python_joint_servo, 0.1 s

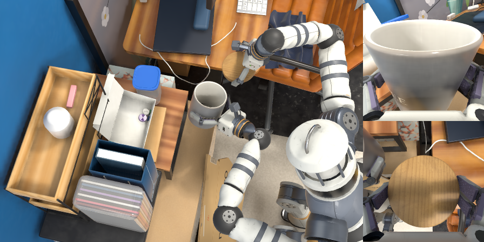R joints 155 80 97 116 97 102 39, 413 -371 829, 37 -1 -93, -4 -100 0, 113. L joints 126 -10 89 97 14 80 72, 501 -226 805, 86 -45 -24, -50 -82 -28, 110. Torso joints 235. Camera 397 367 2205, 11 -35 -93, -98 -22 -3
right.servo_j([2.698, 1.394, 1.685, 2.021, 1.687, 1.787, 0.673])
right.gripper.move(0.113)
left.servo_j([2.195, -0.170, 1.556, 1.695, 0.247, 1.388, 1.251])
left.gripper.move(0.110)
torso.move(0.235)

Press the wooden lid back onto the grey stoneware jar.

right.servo_j([2.698, 1.394, 1.686, 2.022, 1.688, 1.788, 0.674])
right.gripper.move(0.090)
left.servo_j([2.065, -0.200, 1.491, 1.638, 0.115, 1.301, 1.380])
left.gripper.move(0.090)
